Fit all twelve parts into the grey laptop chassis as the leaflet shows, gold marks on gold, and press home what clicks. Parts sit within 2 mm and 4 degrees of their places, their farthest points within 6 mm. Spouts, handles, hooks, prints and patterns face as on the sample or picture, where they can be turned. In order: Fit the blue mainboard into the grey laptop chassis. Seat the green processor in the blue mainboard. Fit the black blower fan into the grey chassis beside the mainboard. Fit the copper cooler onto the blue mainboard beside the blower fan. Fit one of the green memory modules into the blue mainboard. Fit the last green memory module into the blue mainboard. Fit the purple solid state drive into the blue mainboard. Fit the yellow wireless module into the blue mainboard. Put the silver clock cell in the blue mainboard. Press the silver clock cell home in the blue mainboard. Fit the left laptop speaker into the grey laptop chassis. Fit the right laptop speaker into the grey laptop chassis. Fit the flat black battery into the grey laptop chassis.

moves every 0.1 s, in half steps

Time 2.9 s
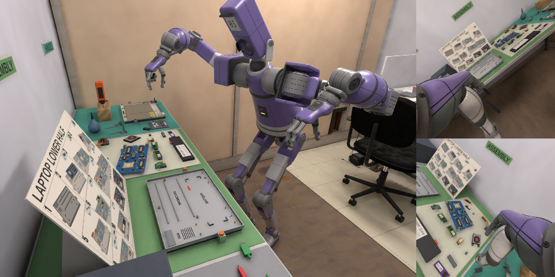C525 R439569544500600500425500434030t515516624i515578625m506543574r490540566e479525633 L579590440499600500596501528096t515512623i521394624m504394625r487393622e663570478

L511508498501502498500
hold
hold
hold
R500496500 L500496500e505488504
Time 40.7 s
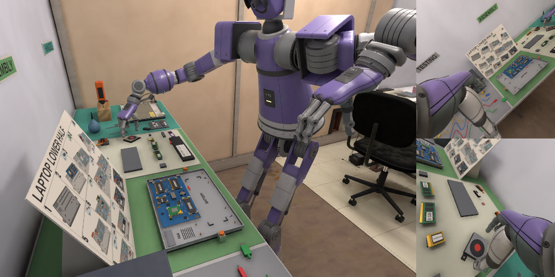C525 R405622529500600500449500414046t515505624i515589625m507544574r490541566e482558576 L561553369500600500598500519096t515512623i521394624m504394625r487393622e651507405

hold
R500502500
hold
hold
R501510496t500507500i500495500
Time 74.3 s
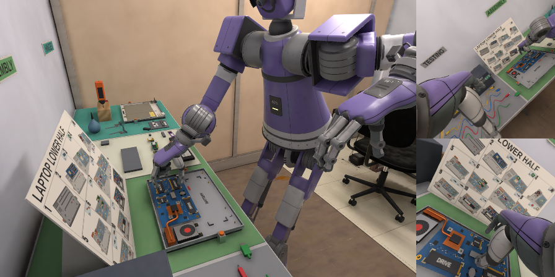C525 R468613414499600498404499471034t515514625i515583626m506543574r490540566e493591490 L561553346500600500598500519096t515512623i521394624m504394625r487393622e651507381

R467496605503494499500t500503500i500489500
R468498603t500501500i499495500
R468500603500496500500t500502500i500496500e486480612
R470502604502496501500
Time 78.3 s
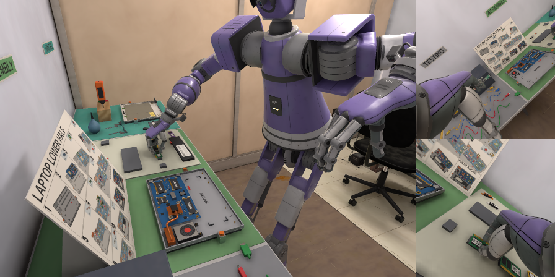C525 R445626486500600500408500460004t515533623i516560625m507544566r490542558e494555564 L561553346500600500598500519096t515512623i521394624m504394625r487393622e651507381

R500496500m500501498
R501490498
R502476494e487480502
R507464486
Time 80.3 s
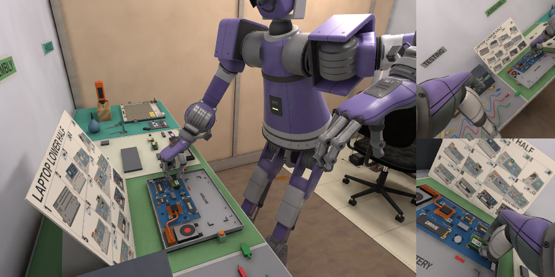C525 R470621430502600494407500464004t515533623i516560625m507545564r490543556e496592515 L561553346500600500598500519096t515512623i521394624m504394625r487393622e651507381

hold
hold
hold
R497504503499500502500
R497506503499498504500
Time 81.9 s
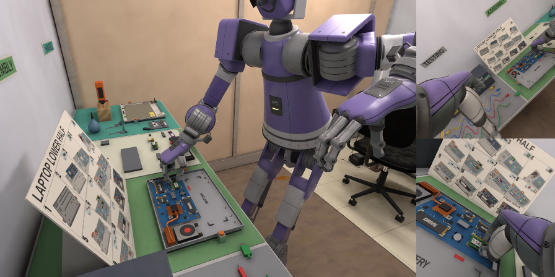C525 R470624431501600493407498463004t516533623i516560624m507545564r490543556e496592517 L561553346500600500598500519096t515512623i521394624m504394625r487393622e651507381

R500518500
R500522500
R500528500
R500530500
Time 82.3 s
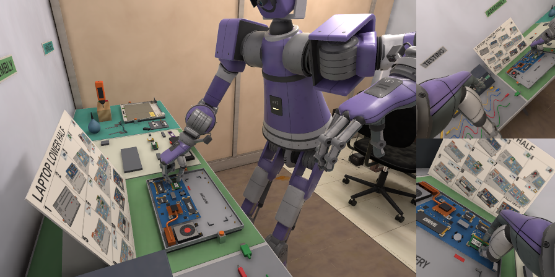C525 R470624431500600493407498463005t516532623i516559624m507545564r490543556e497592518 L561553346500600500598500519096t515512623i521394624m504394625r487393622e651507381

R500534500
hold
R502534501
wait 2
R502524501t501507499i501496499
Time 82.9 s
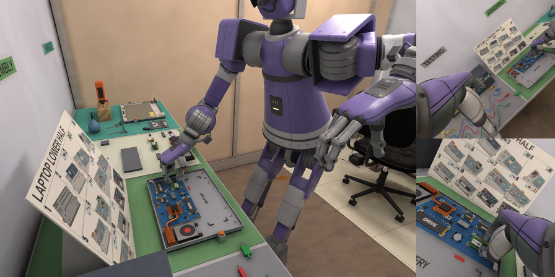C525 R470624431500600493407498463005t516532623i516559624m507545564r490543556e497592518 L562553346500600500598500519096t515512623i521394624m504394625r487393622e651507381

R502512501t500493502i500510502m500499503r500498504
R500506500t500477502i499526502m500499508r500499505
R500500500t499470501i498531501m500499509r500497507
R502494501t499466500i499524499r500499507
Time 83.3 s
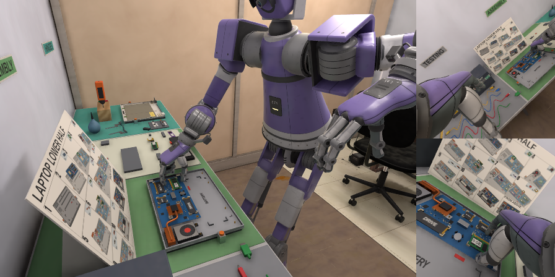C525 R470625431501600494407499463039t515510625i515584626m507543572r490540562e497592517 L561553346500600500598500519096t515512623i521394624m504394625r487393622e651508381

R499484502t499483499i500512499m500500503
R497476508500504500500t500496500i501504500
R494472517502510501500
R486470533502522501500i500499500e494494506
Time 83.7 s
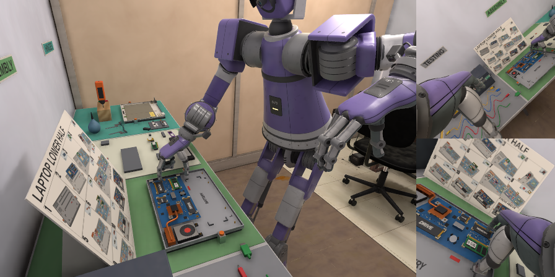C525 R469619433500600494405498468052t515501624i515592626m507543574r490540566e496592517 L561553346500600500598500519096t515512623i521394624m504394625r487393622e651507381

R481472546500530500500
R477478558500534500500t500501500
R476484562503538499500
R475486563503540499500
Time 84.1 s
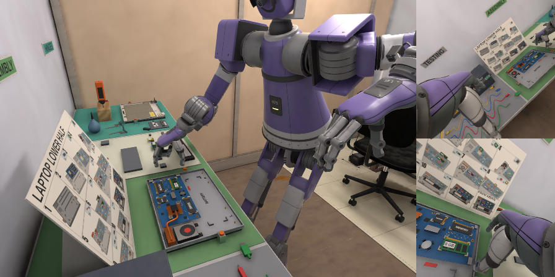C525 R464615445499600494400499493050t515502624i515591625m507543574r490540566e497591521 L561553346500600500598500519096t515512623i521394624m504394625r487393622e651507381

R475490563503538499500
R475492565503540499500
R475494563503540499500e503498516
R475496563503540499500
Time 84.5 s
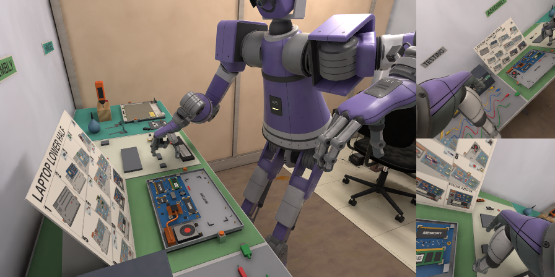C525 R459613458499600495402500521050t515502624i515591625m507543574r490540566e499591524 L561553346500600500598500519096t515512623i521394624m504394625r487393622e651507381

R473498565504540501500
R474498563502538501500e525508502
R474498561503538499500e559530476
R476500562503538499500e575540455
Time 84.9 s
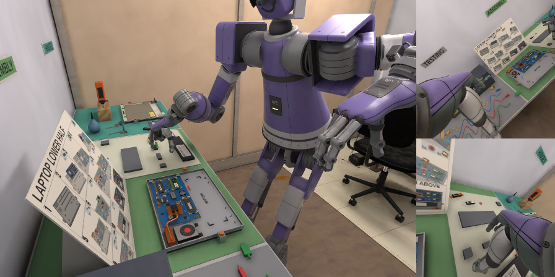C525 R454612469498600497410500543050t515502624i515592625m507543574r490540566e504593524 L561553346500600500598500519096t515512623i521394624m504394625r487393622e651507381

R477504564503540499500e569534450
R475506565503540499500e548524453
R473506565503540499500e532516456
R473506565503540499500e520510461
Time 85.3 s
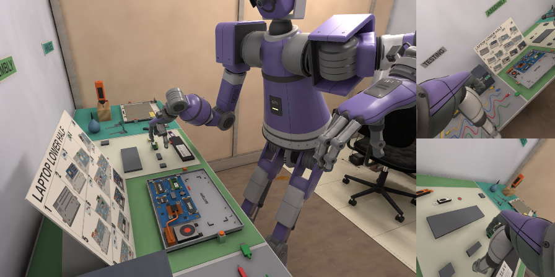C525 R449613483499600498426501567050t515502624i515592625m507543574r490540566e515599515 L561553346500600500598500519096t515512623i521394624m504394625r487393622e651507381

R474506563502540501500e510506465
R475510563502538501500e502504471
R475512563503538499500e493502476
R474514563503538499500e485500482
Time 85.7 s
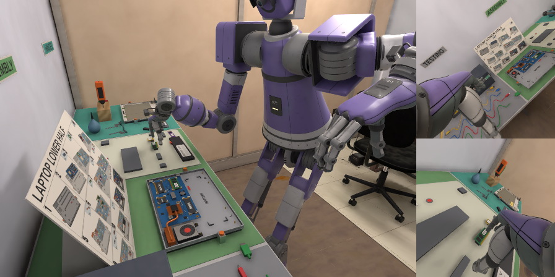C525 R443615498499600499450501587050t515502624i515592625m507543574r490540566e516600509 L561553346500600500598500519096t515512623i521394624m504394625r487393622e651507381

R474518561503538499500
R478524551502532501500
R483526543500526500500
R491524526500516500500
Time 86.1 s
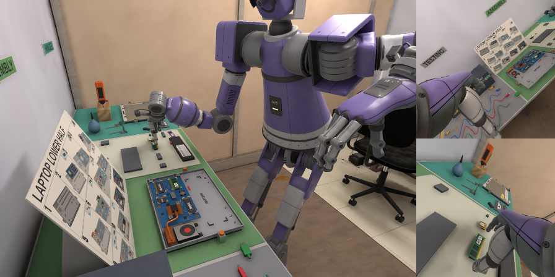C525 R438620508500600499470501595050t515502624i515592625m507543574r490540566e513599507 L561553346500600500598500519096t515512623i521394624m504394625r487393622e651507381

R495518513500508500500
R499510504
hold
hold
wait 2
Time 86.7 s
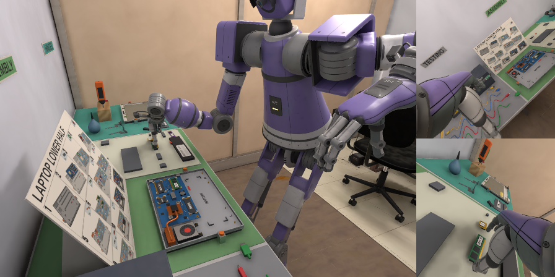C525 R438622509500600500471500596050t515502624i515592625m507543574r490540566e513599507 L561553346500600500598500519096t515512623i521394624m504394625r487393622e651507381

R499508497t500505500i500495500
R499518497
R501520498t500505500i500495500
R501516498t500505500i500495500
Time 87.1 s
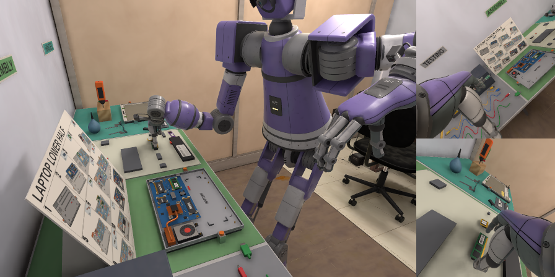C525 R438625508500600500471500596043t515507624i515587625m507543574r490540566e514599507 L561553346500600500598500519096t515512623i521394624m504394625r487393622e651507381

R501512498i500495500
R500508500t500504500i500495500
Rt500504500i500495500
Rt500501500i500498500
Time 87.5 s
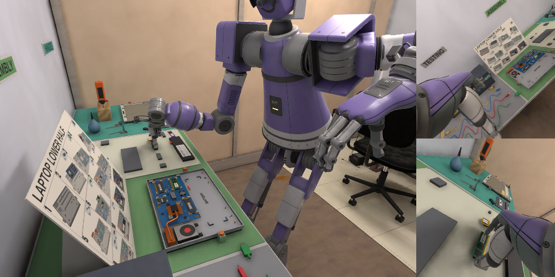C525 R438626508500600500471500596037t515510624i515582625m507543574r490540566e515599506 L561553346500600500598500519096t515512623i521394624m504394625r487393622e651507381

Rt501506500i501494500m500500499r500500499
Ri501493500m500500497r500500497
Rt500507500i500492500
Rt500507500m500500497r500500497
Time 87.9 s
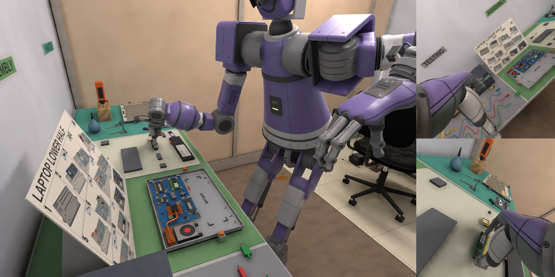C525 R438626508500600500471500596036t515511625i515580626m507543571r490541563e515599506 L561553346500600500598500519096t515512623i521394624m504394625r487393622e651507381

Rt500508499i501492499m500500497r500500497
Ri501492499
R500500500r500501498
Rt500508500i500492500
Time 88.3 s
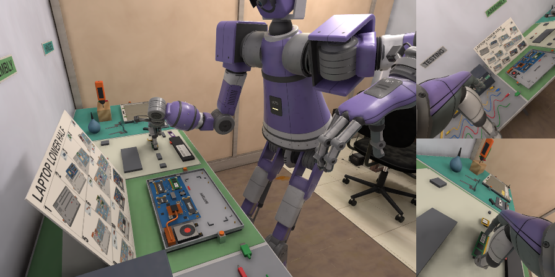C525 R438626508500600500471500596030t515515624i515577625m507543568r490541560e515599506 L561553346500600500598500519096t515512623i521394624m504394625r487393622e651507381

hold
Rt500507499m500501499
Rt500508499i501492499m500501498r500500499
Rt500509499i501491498m500501498r500501498
Rt500510499i501490498m500500497r500501498
Rt501512499i502489498r500501498
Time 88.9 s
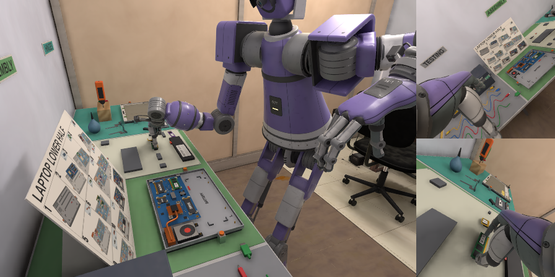C525 R438626508500600500471500596030t515515624i515576625m507544565r490542558e515599506 L561553346500600500598500519096t515512623i521394624m504394625r487393622e651507381

Ri501489498m500500497r500501498
hold
hold
R500496500
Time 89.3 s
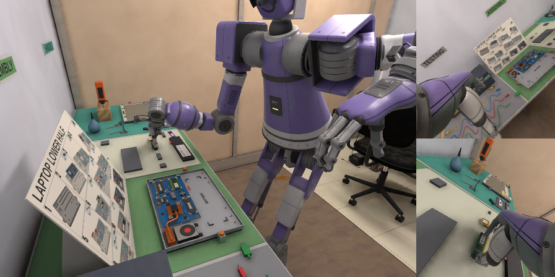C525 R438626508500600500471500596030t515515625i515576625m507544563r490543557e515599506 L561553346500600500598500519096t515512623i521394624m504394625r487393622e651507381

R501490498
R500480494502494501500
R502472488502488501500
R505470480500478500500
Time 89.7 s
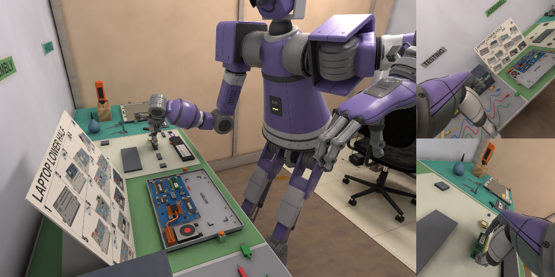C525 R438621507499600500466500594030t515515625i515576625m507544563r490543557e514599507 L561553346500600500598500519096t515512623i521394624m504394625r487393622e651507381

R506476477500472500500
R504486482500478500500
hold
hold
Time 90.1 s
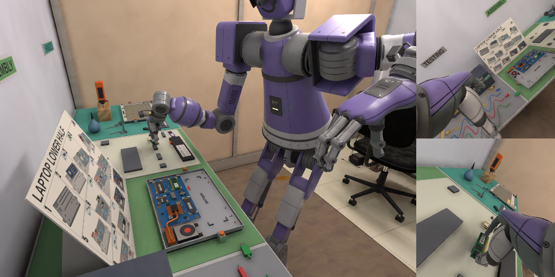C525 R439619504499600500454500589030t515515625i515576625m507544563r490543557e515599509 L561553346500600500598500519096t515512623i521394624m504394625r487393622e651507381

hold
R503494484500484500500
R506488470500468500500e510498520
R509486463499460502500e512498526
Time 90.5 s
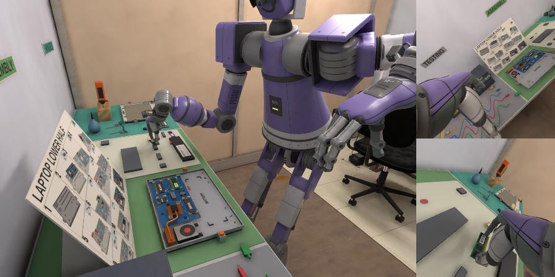C525 R440617500499600500442499582030t515515625i515576625m507544563r490543557e516599510 L561553346500600500598500519096t515512623i521394624m504394625r487393622e651507381

R509488463497460501500e512498526
R509490463498460499500
R508490465500458500500
R508492465500458500500
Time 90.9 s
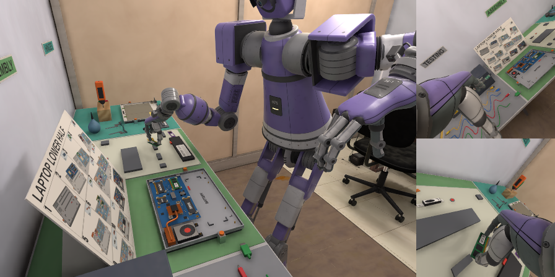C525 R442615492499600500421499561030t515515625i515576625m507544563r490543557e518599515 L561553346500600500598500519096t515512623i521394624m504394625r487393622e651507381

R509494463497458501500
R509494463497460501500
R509494463500460500500
R509494463500460500500
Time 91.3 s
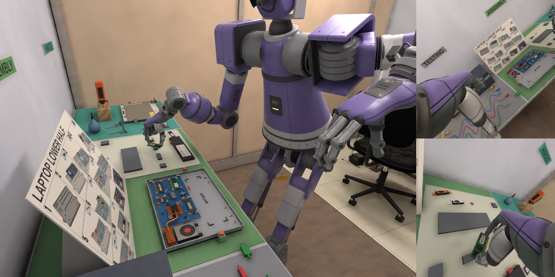C525 R444614484499600499407500536030t515515625i515576625m507544563r490543557e520598519 L561553346500600500598500519096t515512623i521394624m504394625r487393622e651507381

R508496465498460499500
R508496465498458499500
R507496462497458501500
R507498462497458501500e490490528
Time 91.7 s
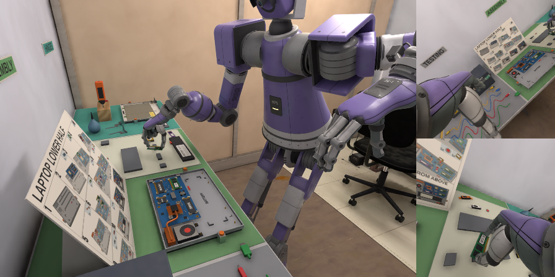C525 R445613477499600498400500507030t515515625i515576625m507544563r490543557e519597524 L561553346500600500598500519096t515512623i521394624m504394625r487393622e651507381

R508498465498460499500
R508498465498460499500
R509498463498460499500
R509498463498458499500
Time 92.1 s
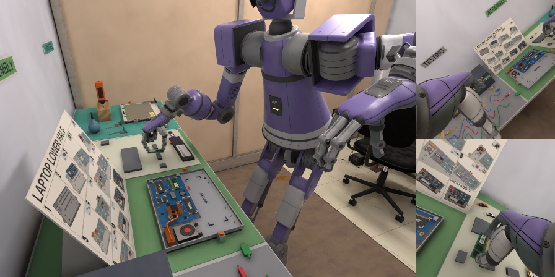C525 R447613469501600497402500479030t515515625i515576625m507544563r490543557e516595528 L561553346500600500598500519096t515512623i521394624m504394625r487393622e651507381

R509498463498458499500
R506498464498460499500
R507500462498458499500
R507500462498458499500
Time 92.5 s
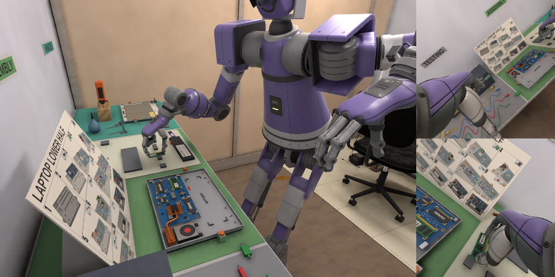C525 R449613462502600497413500451030t515515625i515576625m507544563r490543557e511593531 L561553346500600500598500519096t515512623i521394624m504394625r487393622e651507381

R508500465500460500500
R509500463500460500500
R508500465498460499500
R509502463498458499500
